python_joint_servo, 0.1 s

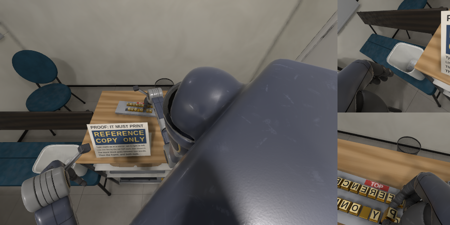R joints 38 14 5 77 4 -58 37, 464 -487 72, 34 30 -89, 32 -93 -20, 9, tips 16 30 124, 16 63 126, 7 44 67, -10 42 60, -21 40 54. L joints -34 17 -6 108 -21 -95 33, 429 3 230, 0 0 -100, -100 0 0, 96, tips 15 12 123, 21 -106 124, 4 -106 125, -13 -107 122, -28 -104 102. Torso joints 720. Base. Head -62 54. Camera 67 -66 771, 27 -52 -81, -88 -47 0
right.servo_j([0.672, 0.250, 0.079, 1.352, 0.077, -1.015, 0.649])
right.gripper.move(0.009)
right.move_thumb(0.016, 0.030, 0.124)
right.move_index(0.016, 0.063, 0.126)
right.move_middle(0.007, 0.044, 0.067)
right.move_ring(-0.010, 0.042, 0.060)
right.move_little(-0.021, 0.040, 0.054)
left.servo_j([-0.590, 0.299, -0.110, 1.892, -0.370, -1.664, 0.569])
left.gripper.move(0.096)
left.move_thumb(0.015, 0.012, 0.123)
left.move_index(0.021, -0.106, 0.124)
left.move_middle(0.004, -0.106, 0.125)
left.move_ring(-0.013, -0.107, 0.122)
left.move_little(-0.028, -0.104, 0.102)
torso.move(0.720)
base.move(0.000, 0.000, 0.000)
head.move(-1.083, 0.943)

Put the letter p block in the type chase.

right.servo_j([0.694, 0.270, 0.080, 1.318, 0.150, -1.022, 0.532])
right.gripper.move(0.000)
right.move_thumb(0.017, 0.036, 0.123)
right.move_index(0.016, 0.057, 0.124)
right.move_ring(-0.010, 0.041, 0.061)
left.servo_j([-0.589, 0.298, -0.110, 1.893, -0.370, -1.665, 0.568])
head.move(-1.081, 0.942)
